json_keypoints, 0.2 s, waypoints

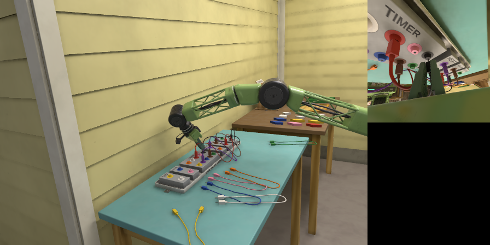R 1053 172 883, -27 -46 -85, 87 -50 0, 11. Base. Camera 361 1349 1400, 54 -80 -26, -84 -54 -8
{"arm": {"points": [1085.6, 227.1, 984.6, 1040.2, 179.6, 883.0, 1066.7, 164.4, 882.9]}, "base": [0.0, 0.0, 0.000]}

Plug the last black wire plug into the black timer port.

{"arm": {"points": [1085.4, 227.0, 974.1, 1044.7, 176.9, 872.4, 1062.1, 166.9, 872.3]}}
